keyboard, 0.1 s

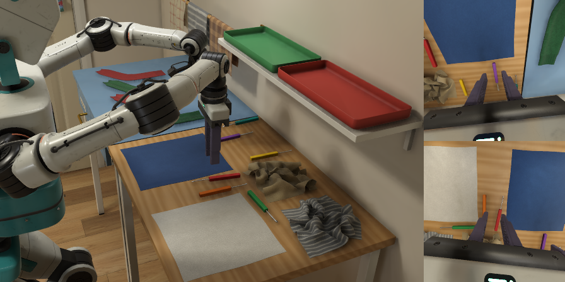R 3 675 1097, -1 100 0, -28 0 96, 35. L 11 680 1332, 23 97 11, -43 0 90, 40. Base. Camera 1554, 0 50 87, 100 0 0

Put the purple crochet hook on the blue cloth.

R> d6 f9 w9 e1 L> d8 f8 w4 l1
